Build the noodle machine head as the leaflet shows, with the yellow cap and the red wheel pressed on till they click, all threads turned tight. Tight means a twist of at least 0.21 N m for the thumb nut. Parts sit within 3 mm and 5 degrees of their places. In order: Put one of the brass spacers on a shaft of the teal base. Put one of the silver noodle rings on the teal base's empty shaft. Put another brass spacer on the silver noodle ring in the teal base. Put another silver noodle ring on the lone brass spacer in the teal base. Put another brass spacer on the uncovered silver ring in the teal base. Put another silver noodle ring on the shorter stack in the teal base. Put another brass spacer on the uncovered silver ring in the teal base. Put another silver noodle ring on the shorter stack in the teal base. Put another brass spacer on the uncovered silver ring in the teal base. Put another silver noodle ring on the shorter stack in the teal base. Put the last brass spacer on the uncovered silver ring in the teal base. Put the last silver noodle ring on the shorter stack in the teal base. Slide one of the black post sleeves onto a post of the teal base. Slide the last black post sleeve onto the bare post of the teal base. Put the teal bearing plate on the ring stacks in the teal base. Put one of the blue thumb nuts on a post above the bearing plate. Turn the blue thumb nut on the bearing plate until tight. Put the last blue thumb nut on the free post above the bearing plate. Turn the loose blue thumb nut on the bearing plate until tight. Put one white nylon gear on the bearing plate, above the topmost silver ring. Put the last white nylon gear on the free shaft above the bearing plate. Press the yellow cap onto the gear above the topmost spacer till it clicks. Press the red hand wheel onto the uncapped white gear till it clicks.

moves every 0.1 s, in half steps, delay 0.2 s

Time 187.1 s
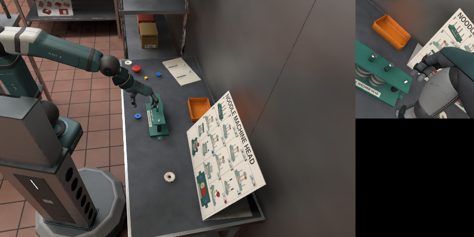C548 R477678429500600500600500505058t515510624i524583625m506583625e363605420

R500500500
hold
hold
hold
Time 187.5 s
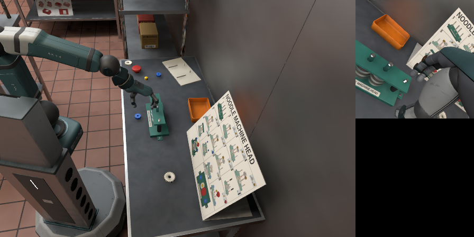C548 R477678429500600500600500505058t515510624i524583625m506583625e362605420

Rt500499500i499502500m500498500
Rt500493501i497509501m499485493
Rt500485500i494517500m499469477
Rt500481499i494518499m500466460
Rt501485498i495513497m501478460
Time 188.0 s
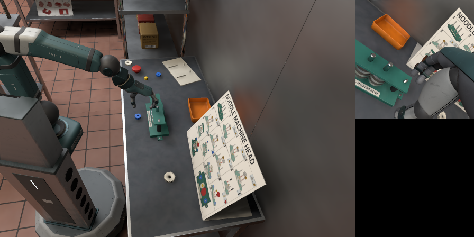C548 R477678429500600500600500505060t515506625i522589626m505572620e362605420

Ri497506498m501492478
Rm501498493
Rm500500496
Rm500500496
